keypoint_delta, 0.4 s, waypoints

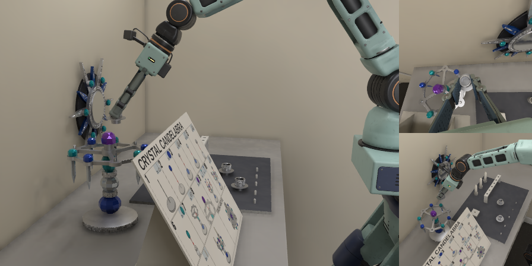R -201 205 1118, -56 83 -4, -7 0 100, 28. Base. Camera 1268, 1 23 97, 100 -2 0

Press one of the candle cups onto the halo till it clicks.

R436521434499497506498498486 B500500500
